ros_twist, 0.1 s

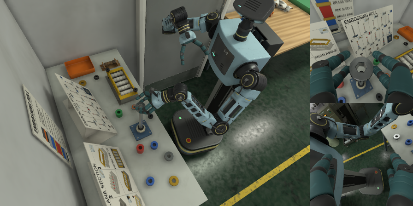R 293 22 1213, -26 73 -63, 91 -3 -41, 112, tips 19 -66 131, 19 66 131, -19 66 131, -19 -66 131. L 608 161 1072, 82 -20 -54, -24 -97 0, 43, tips 19 30 131, 19 -30 131, -19 -31 131, -19 31 131. Base. Camera 719 673 1893, -19 -52 -83, -97 25 7

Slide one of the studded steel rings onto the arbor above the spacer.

right_twist: {linear: {x: 0.000, y: 0.000, z: 0.000}, angular: {x: 0.00, y: 0.00, z: 0.00}}
right_gripper: {position: 0.112}
right_thumb: {thumb_x: 0.000, thumb_y: 0.000, thumb_z: 0.000}
right_index: {index_x: 0.000, index_y: 0.000, index_z: 0.000}
right_middle: {middle_x: 0.000, middle_y: 0.000, middle_z: 0.000}
right_ring: {ring_x: 0.000, ring_y: 0.000, ring_z: 0.000}
left_twist: {linear: {x: 0.000, y: 0.003, z: -0.018}, angular: {x: 0.00, y: 0.00, z: 0.00}}
left_gripper: {position: 0.043}
left_thumb: {thumb_x: 0.000, thumb_y: 0.000, thumb_z: 0.000}
left_index: {index_x: 0.000, index_y: 0.000, index_z: 0.000}
left_middle: {middle_x: 0.000, middle_y: 0.000, middle_z: 0.000}
left_ring: {ring_x: 0.000, ring_y: 0.000, ring_z: 0.000}
cmd_vel: {linear: {x: 0.000, y: 0.000}, angular: {z: 0.00}}
